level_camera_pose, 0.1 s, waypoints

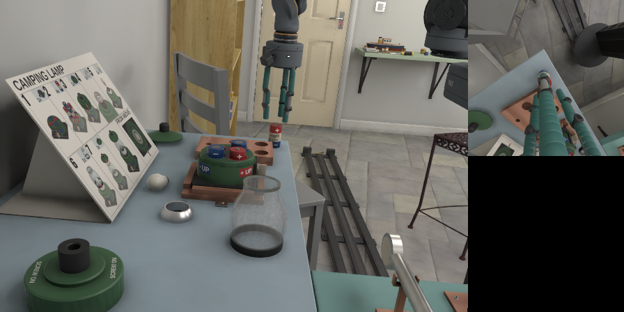R 143 311 1226, 0 100 1, 99 0 12, 49. Camera 406, 2 34 94, 100 -7 0
R536578556500600501599500512049

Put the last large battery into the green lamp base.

R536582557500600500599500512049
